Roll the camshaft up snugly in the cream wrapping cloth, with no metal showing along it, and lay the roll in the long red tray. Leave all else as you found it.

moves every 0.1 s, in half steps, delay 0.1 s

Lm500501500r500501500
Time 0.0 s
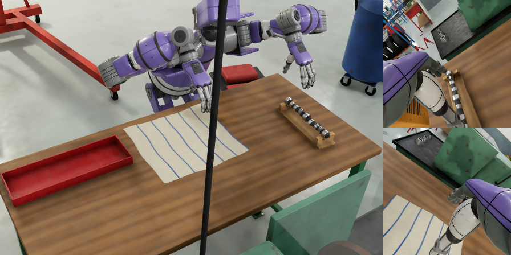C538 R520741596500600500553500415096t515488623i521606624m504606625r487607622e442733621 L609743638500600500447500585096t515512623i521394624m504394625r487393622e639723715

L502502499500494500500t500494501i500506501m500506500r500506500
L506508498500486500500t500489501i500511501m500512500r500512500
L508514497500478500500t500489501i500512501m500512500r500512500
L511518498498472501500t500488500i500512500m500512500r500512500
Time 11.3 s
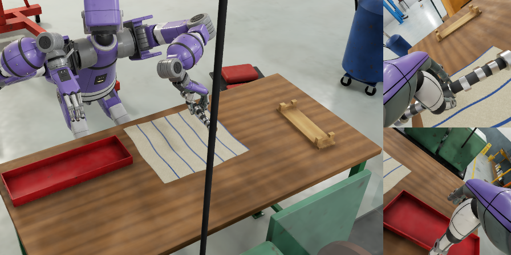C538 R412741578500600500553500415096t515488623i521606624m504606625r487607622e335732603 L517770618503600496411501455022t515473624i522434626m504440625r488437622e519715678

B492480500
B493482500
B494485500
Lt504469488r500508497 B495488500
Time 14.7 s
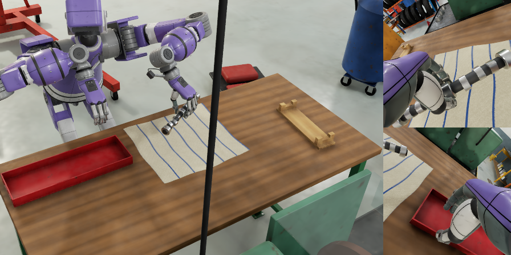C538 R432762596500600500553500415047t515517625i521578626m504579626r488580622e350730589 L504771616496600494412500548022t516473624i522434626m504440625r487438621e519723699

R543528529 L499502503498536501500
R542528527 L501506502498536501500
R540526526 L501520502498538501500e509520530
R535522523 L501534502498536501500e508524526
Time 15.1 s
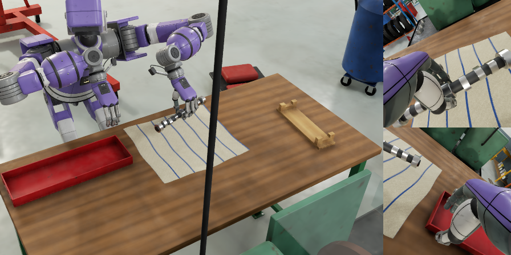C538 R441768602499600500552500415049t515515625i521579625m504580625r488580622e362730587 L504773616494600494429500570022t515473624i522434625m504440625r487438621e521727706

R530520519 L499540503498534501500e507528522
R526516516 L501534502498528501500e506522520
R522512514 L501526502498522501500e504514517
R518510512 L501516502498516501500
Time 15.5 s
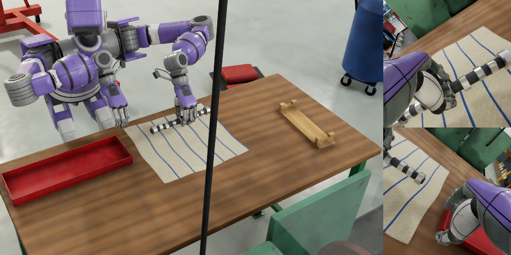C538 R448773606499600500552500415049t515515625i521579625m504580625r488580622e371731587 L504782616492600496448500585022t515473624i522434625m504440625r487438621e523733711

R510508508 L498506501
L498498501500502500500
L498494501
Lt500469487i498523491r501508497
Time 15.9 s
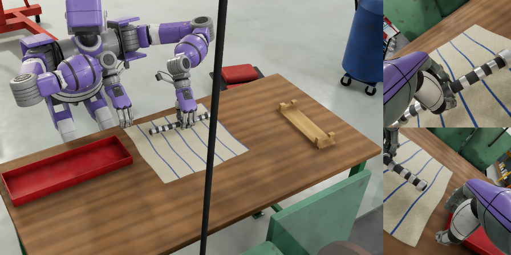C538 R451774607500600500552500415049t515515625i521579625m504580625r488580622e374732588 L504785617492600496454500589022t515473624i522434625m504440625r487438621e523734712

L500496500
L496510493501498497500
L491524490502496496500
L492528491
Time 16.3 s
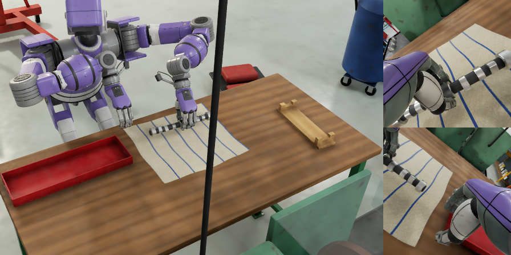C538 R451774607500600500552500415049t515515625i521579625m504580625r488580622e374732588 L504786616493600496454500589022t514473624i521434625m504440625r487438621e523734711

L496520498
L498508501
hold
hold
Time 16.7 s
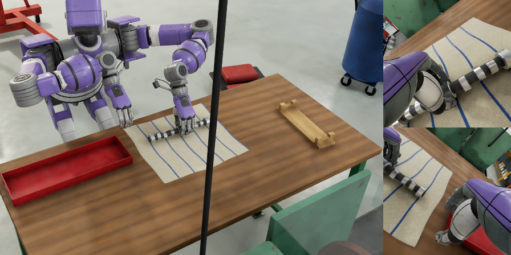C538 R451774607500600500552500415049t515515625i521579625m504580625r488580622e374732588 L503792615494600497453500588022t514473623i521434625m504440625r487438621e523736708

L500494500
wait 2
L501494502
L501496502
hold
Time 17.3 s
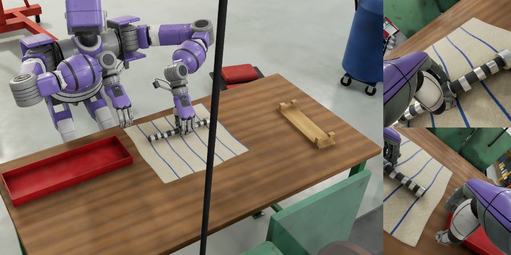C538 R451774607500600500552500415049t515515625i521579625m504580625r488580622e374732588 L503792615494600497453500588022t514473623i521434625m504440625r487438621e523736709

hold
Lt504465487i499525492m501511496r501505499
hold
R502500503 L500500500t504469489i500521493m500508497r500503499
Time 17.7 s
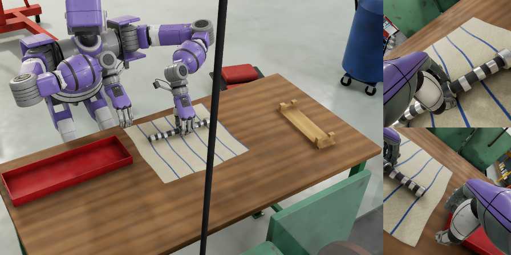C538 R451774607500600500552500415049t515515625i521579625m504580625r488580622e374732588 L503792615494600497453500588021t515473624i520434626m504440625r488438622e523736709

R506502506 Lt501485496i500508497m500497499r500495499
R509504506 Lt500505500i500492499m500489500r500487500
R511506505 Lt499512500i500487499m500484500
R512506507 Lt499515500i500488499m500485500r500488500
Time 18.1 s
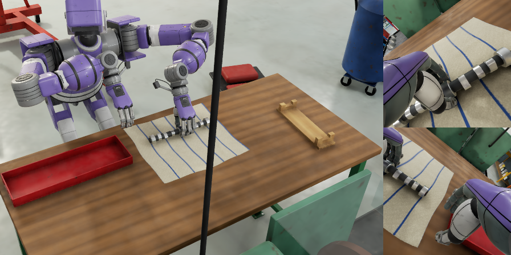C538 R452775608500600500552500415049t515515625i521579625m504580625r488580622e376732588 L503792615494600497453500588028t516474624i521429626m504434625r488429622e523736709

R510506508 L498500501m500489500
R510504508 L498488501t500503500i500498500m500495500
R510504508 L498466501i500501500
R521510513 L505450514502498499500
